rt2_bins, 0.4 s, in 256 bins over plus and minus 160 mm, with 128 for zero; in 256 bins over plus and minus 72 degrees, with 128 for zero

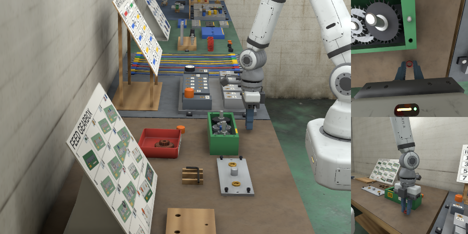R 345 -174 23, 0 0 -100, 9 -100 0, 19. Base. Camera 408 1660 672, 9 -94 -33, -99 -10 1

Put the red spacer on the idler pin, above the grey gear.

0 143 143 177 128 129 112 255 128 128 128
